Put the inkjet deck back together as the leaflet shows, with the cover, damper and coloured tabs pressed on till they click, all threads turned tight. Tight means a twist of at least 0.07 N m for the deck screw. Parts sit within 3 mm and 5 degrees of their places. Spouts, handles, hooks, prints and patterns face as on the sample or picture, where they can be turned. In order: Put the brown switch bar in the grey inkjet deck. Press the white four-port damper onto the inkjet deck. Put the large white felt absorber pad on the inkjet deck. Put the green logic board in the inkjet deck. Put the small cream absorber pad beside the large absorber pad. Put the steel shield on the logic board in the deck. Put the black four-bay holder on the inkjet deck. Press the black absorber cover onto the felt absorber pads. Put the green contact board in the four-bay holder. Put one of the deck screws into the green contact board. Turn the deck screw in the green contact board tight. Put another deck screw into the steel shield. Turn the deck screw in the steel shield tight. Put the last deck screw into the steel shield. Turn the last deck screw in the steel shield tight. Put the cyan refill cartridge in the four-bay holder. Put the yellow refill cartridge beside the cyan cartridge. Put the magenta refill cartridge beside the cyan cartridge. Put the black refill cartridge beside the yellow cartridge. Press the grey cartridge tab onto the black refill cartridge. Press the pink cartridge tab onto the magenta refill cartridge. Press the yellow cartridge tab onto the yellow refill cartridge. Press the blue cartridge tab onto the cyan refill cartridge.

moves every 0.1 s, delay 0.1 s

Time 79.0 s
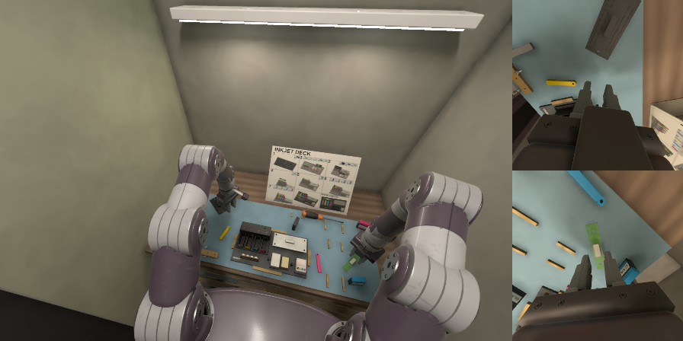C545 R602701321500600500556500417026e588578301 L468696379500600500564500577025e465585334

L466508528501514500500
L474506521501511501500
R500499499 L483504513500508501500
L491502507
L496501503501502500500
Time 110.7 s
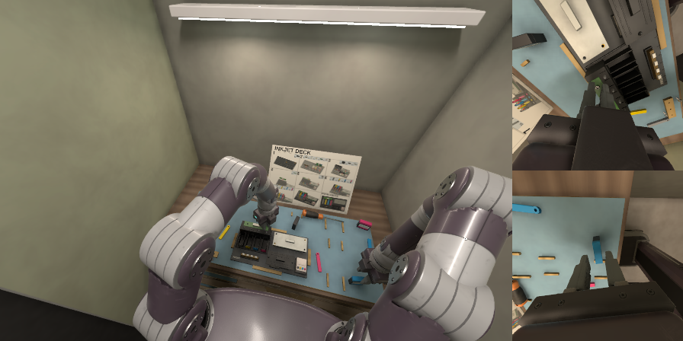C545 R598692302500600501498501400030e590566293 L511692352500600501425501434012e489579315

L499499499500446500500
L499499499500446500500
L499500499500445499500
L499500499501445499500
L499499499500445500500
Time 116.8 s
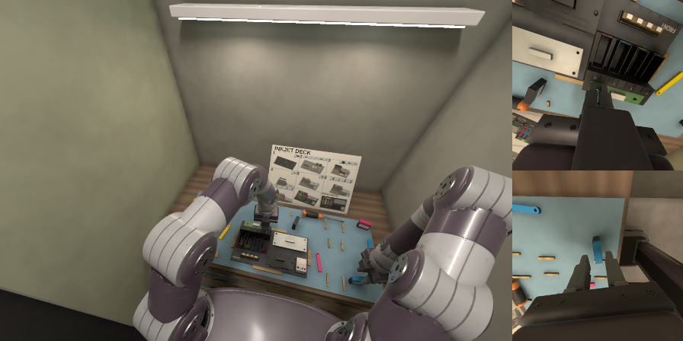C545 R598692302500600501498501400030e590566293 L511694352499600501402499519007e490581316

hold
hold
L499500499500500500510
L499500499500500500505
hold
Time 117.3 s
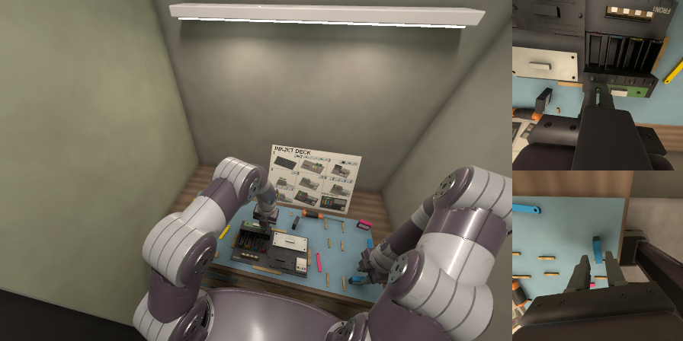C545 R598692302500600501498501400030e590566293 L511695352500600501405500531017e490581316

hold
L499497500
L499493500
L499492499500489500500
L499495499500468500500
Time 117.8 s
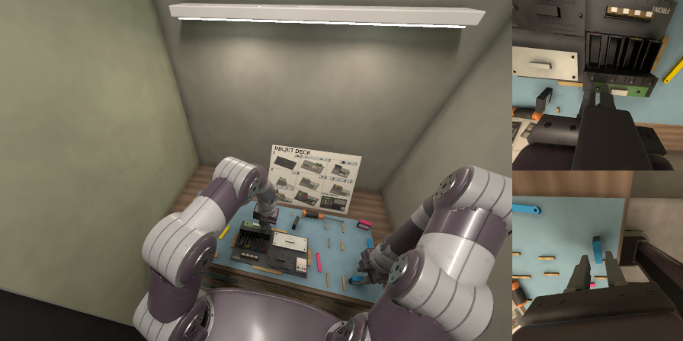C545 R598692302500600501498501400030e590566293 L511693352500600501405500531012e490580316

L499498499500452500500
L499500499501446500500
L499500499501445500500
Re500500501 L499499499500445500500e498503498
L499499499500445500500
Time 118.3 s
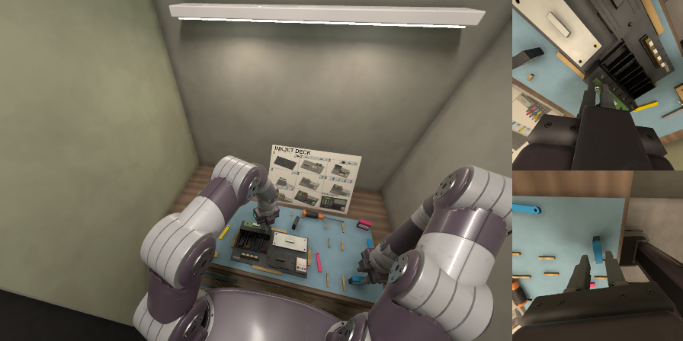C545 R598692302500600501498501400030e590566293 L511693352500600501413500451012e490579315

L499499500501445500500
L499499499500446500500
L499499499500445499500
L499499500501445499500
L498499499500445500500
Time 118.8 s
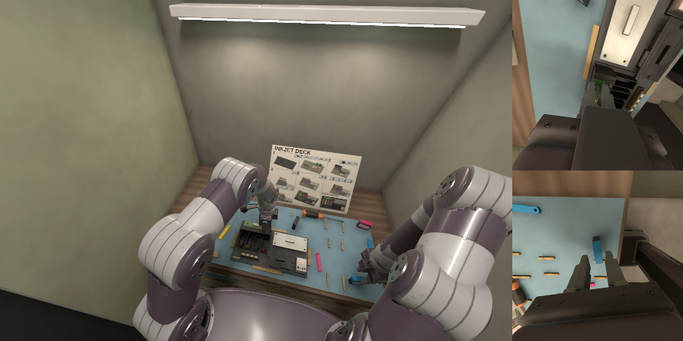C545 R597692302500600501498501400030e590566293 L511692352500600501497501400012e489580315

L499499499500446500500
L499500499500446500500
L499500499500446500500
L499499499500445500500
L499499500501445500500
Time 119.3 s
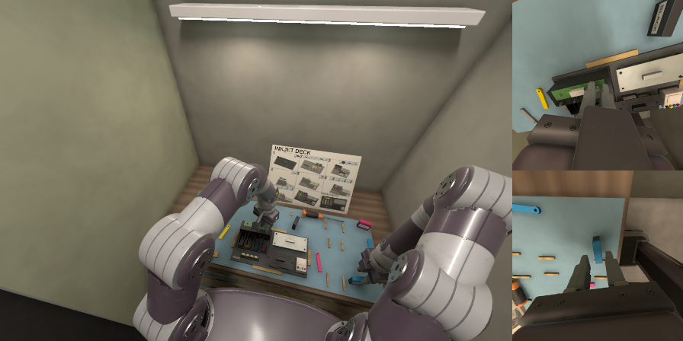C545 R597692302500600501498501400030e590566293 L511693352500600501584501445012e489580315

L499499499501444499500
L499499499500445499500
L499499499500445500500
L499499500500445500500
L499499499501445500500
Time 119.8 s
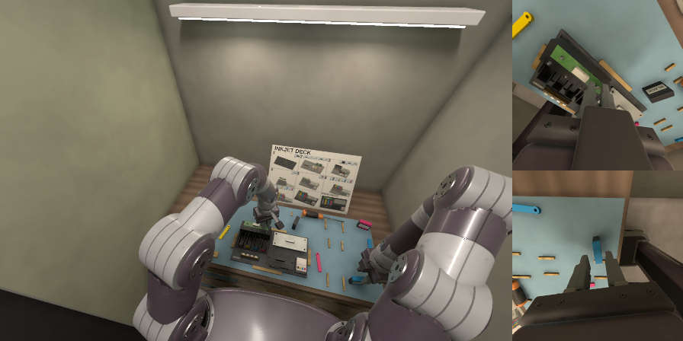C545 R598692302500600501498501400030e590566293 L511692352500600501590500544012e489580315

L499499499501446500500
L499499499501445499500
L499500499500445499500
L499500499500445500500
L499499500500445500500
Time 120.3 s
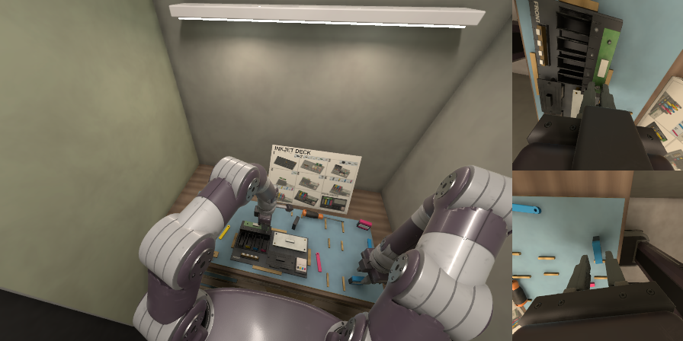C545 R598692302500600501498501400030e590566293 L511692352500600501509499600012e489579315

L499499500501445500500
L499501499501455500500
L499504499500477500500
L499505499
hold
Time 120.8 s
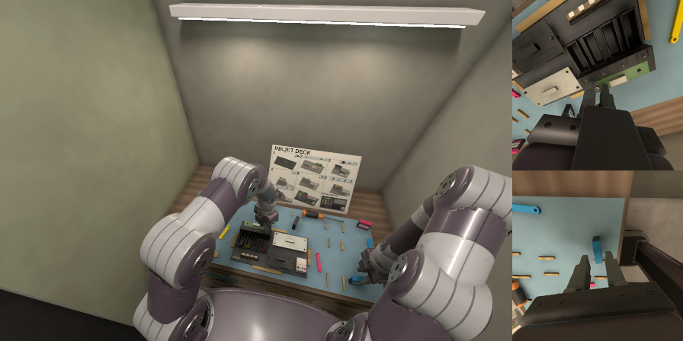C545 R598692302500600501498501400030e590566293 L511693352500600501434499575012e490580316

L499500499
L499499499501500500488
hold
hold
hold
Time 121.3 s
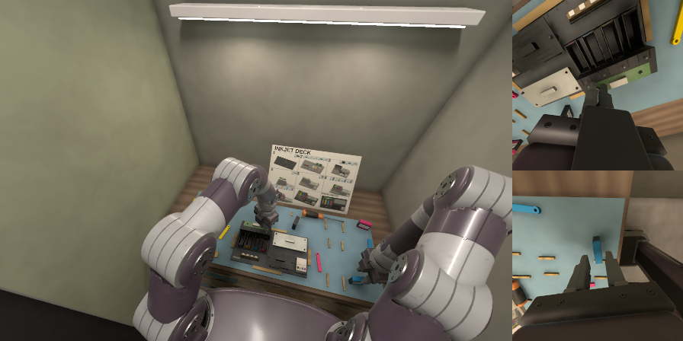C545 R598692302500600501498501400030e590566293 L511694352500600501433499575007e490581316

L499499499500502500500
L499500499500521500500
L499500499500542500500
Re500500501 L499500499500552500500e498503499
L499500499499554500500
L499500499499555500500
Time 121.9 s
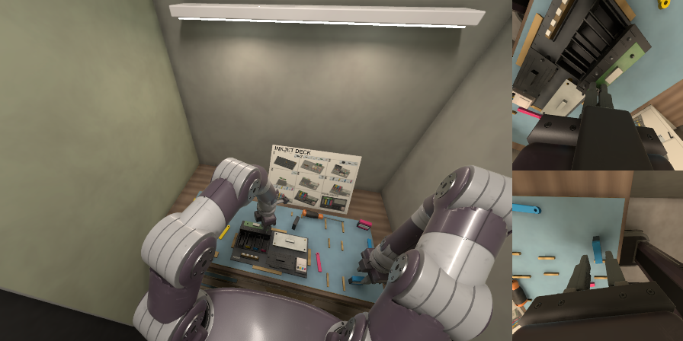C545 R598692302500600501498501400030e590566293 L511694352500600502478498598007e490581315

L499500499500555500500
L499500499500555500500
L499500499499555500500
L499500499499555500500
L499500499500555500500
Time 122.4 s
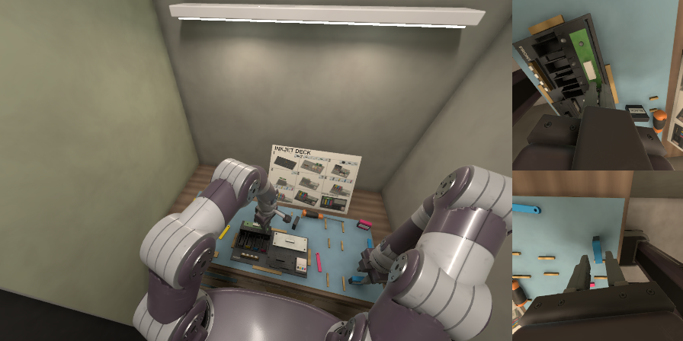C545 R598692302500600501498501400030e590566293 L511694352500600501572499569007e490581316

L499500499500555500500
L499500499500555500500
L499500499500555501500
L499500499500554501500
L499500499499555500500
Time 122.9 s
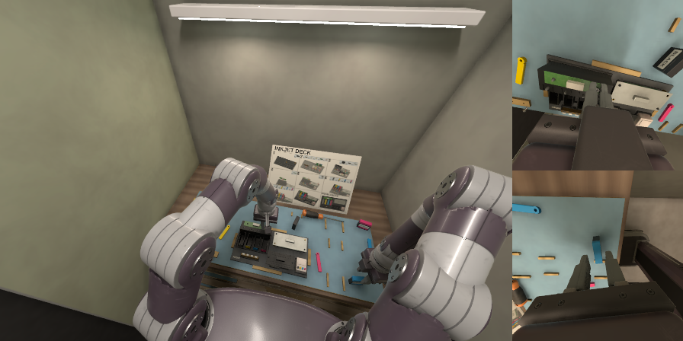C545 R598692302500600501498501400030e590566293 L511694352500600502597500474007e490581316

L499500499499555500500
L499500499500555500500
L499500499500554500500
L499500500500554500500
L499500500500555500500
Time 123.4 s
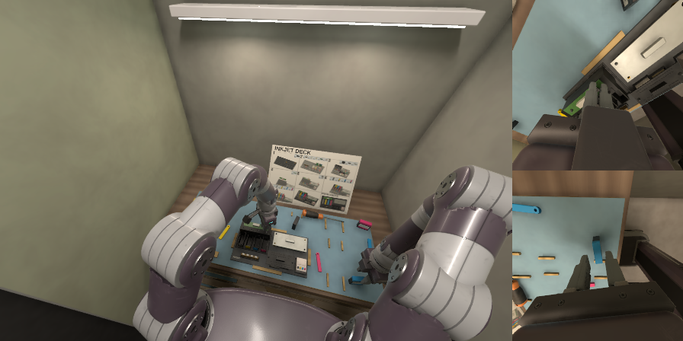C545 R598692302500600501498501400030e590566293 L511694352500600501528501404007e490581316

L499500500501555500500
L499500500501555500500
L499500500500554500500
L499500500500554500500
L499500500500555500500
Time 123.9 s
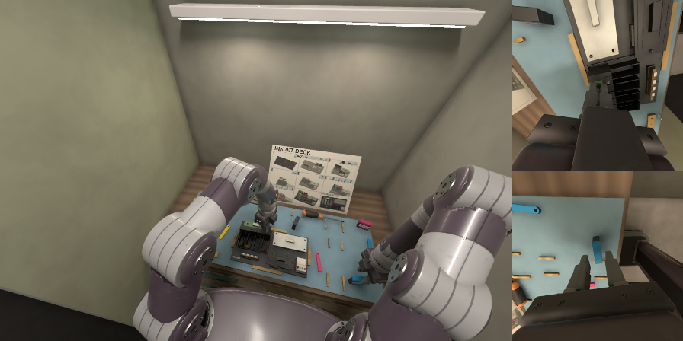C545 R598692302500600501498501400030e590566293 L511694352500600501432501427007e490581316

L499500500501555500500
L499500500501555500500
L499500499500553500500
L499500499500534500500
L499500499500513500500
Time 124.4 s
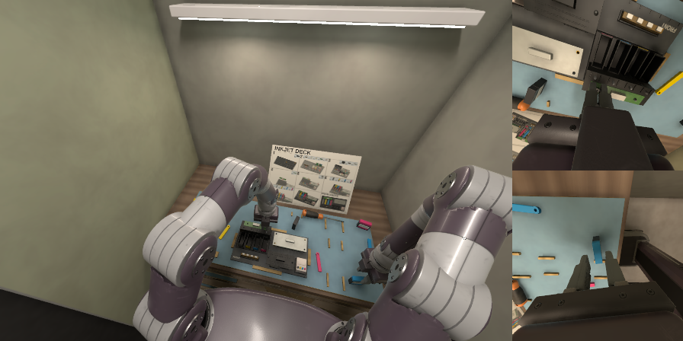C545 R598692302500600501498501400030e590566293 L511694352500600501402499519007e490581316

hold
hold
L499500499500500500510
L499500499500500500505
L499499500
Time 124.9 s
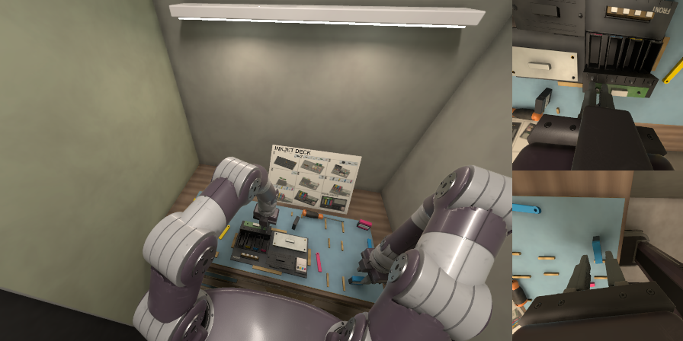C545 R598692302500600501498501400030e590566293 L511695352500600501405499531017e490581316

L499495500
L499492499500497499500
L499494499500479499500
L499497499501458500500
Re500500501 L499499499500448500500e499503497
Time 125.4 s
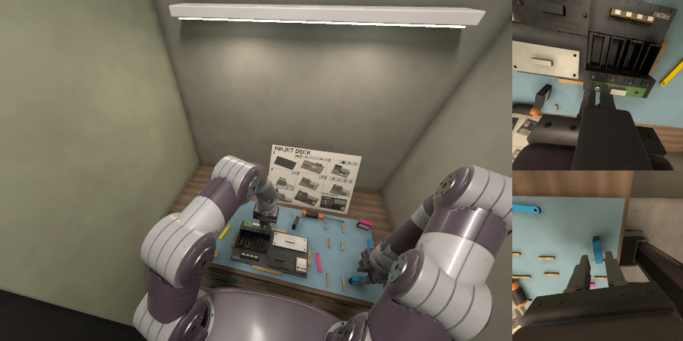C545 R598692302500600501498501400030e590566293 L511693352500600501402500518012e490579316

L499499500500446500500
L499499500500445500500
L499499499500444500500
L499499499501445500500
L499499499501446500500
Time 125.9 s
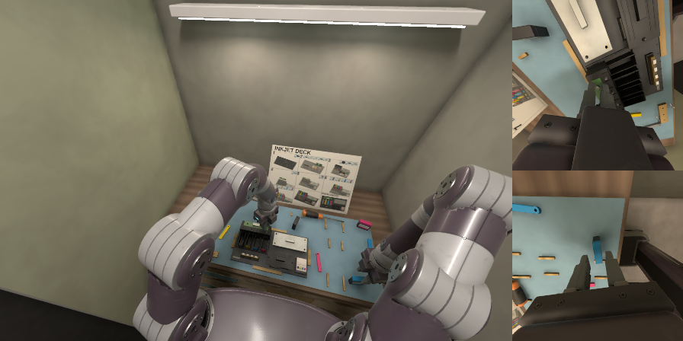C545 R598692302500600501498501400030e590566293 L511692352500600501432501426012e489580315

L499499499500446500500
L499499499500445500500
L499500500500445500500
L499500499500445499500
L499499499501445499500
